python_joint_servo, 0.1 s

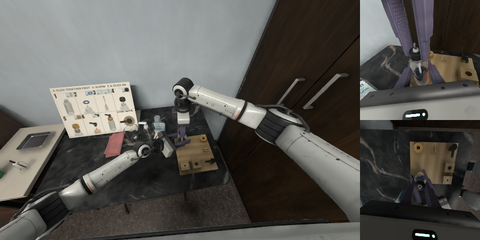R joints 68 11 -73 72 -115 94 148, 516 -42 848, 0 0 -100, -100 2 0, 32. L joints 28 23 -59 82 -112 20 -36, 527 -59 775, 47 -77 -44, -85 -52 0, 47. Torso joints 381. Base. Head -4 48. Camera 148 -5 1348, 67 -4 -74, -7 -100 0
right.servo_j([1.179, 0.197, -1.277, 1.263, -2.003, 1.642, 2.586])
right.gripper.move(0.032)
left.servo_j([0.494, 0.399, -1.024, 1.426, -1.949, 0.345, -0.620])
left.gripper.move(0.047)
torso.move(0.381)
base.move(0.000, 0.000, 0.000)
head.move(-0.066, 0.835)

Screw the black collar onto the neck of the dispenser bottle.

right.servo_j([1.169, 0.193, -1.261, 1.263, -2.018, 1.652, 2.745])
right.gripper.move(0.042)
left.servo_j([0.493, 0.399, -1.022, 1.428, -1.956, 0.346, -0.615])
left.gripper.move(0.041)
head.move(-0.066, 0.834)
